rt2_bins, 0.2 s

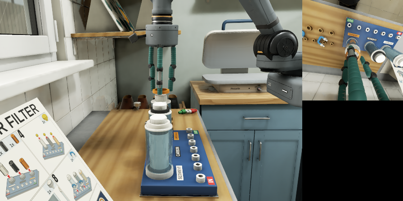R 571 152 1052, 3 -4 -100, -82 56 -5, 51. Base. Camera 540 948 1207, 8 -97 -24, -100 -7 -3

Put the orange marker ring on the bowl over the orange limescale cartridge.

0 128 128 127 128 128 128 172 128 128 128
